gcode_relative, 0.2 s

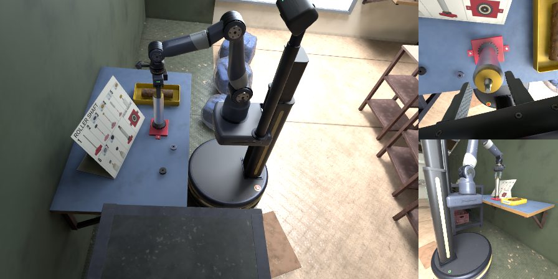R 475 45 989, -1 0 -100, 11 -99 0, 56. Base. Camera 402 1119 1938, -13 -63 -77, -99 7 11

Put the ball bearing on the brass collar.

G91 G1 X-1.0 Y1.3 Z23.9 A0.0 B0.0 C0.3 S55.5
